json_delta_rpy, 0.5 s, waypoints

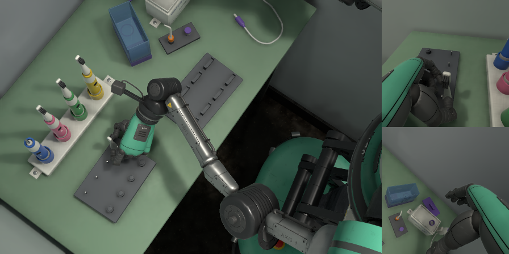R 575 -223 354, 0 0 -100, 100 0 0, 96, tips 15 -12 123, 21 106 124, 4 106 125, -13 107 122, -28 104 102. L 623 155 39, 53 19 -83, 33 -94 0, 14, tips 18 -26 107, 17 -67 108, 6 -43 74, -10 -40 66, -22 -40 59. Base. Camera 344 348 1309, 9 -24 -97, -91 -42 2

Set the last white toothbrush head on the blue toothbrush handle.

{"right": {"position": {"x": -0.3, "y": 0.0, "z": -0.1}}, "left": {"position": {"x": 3.9, "y": 1.6, "z": -3.4}, "rotation": {"roll": -0.1, "pitch": 0.0, "yaw": -0.1}, "thumb": {"thumb_x": 0.0, "thumb_y": -0.1, "thumb_z": -0.1}, "index": {"index_x": 0.0, "index_y": 0.0, "index_z": -0.1}, "middle": {"middle_x": 0.0, "middle_y": 0.0, "middle_z": 0.1}, "ring": {"ring_x": -0.1, "ring_y": -0.2, "ring_z": -0.8}, "little": {"little_x": 0.3, "little_y": 0.0, "little_z": -0.6}}, "base": {"forward": 0.1, "left": 0.0, "turn_left": 0.0}}
